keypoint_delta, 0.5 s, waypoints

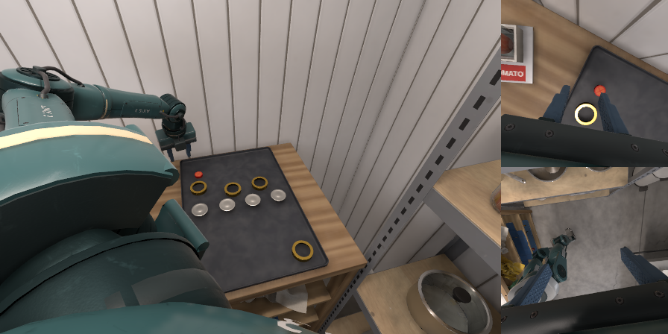R 339 197 -357, 0 100 0, 35 0 -94, 110. L -240 511 630, -13 97 23, 88 0 47, 46. Base. Head 50 42. Camera 634, 0 67 74, 100 0 0

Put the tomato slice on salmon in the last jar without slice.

R500501500 L543568518503500499501500501 B500500500 E499500
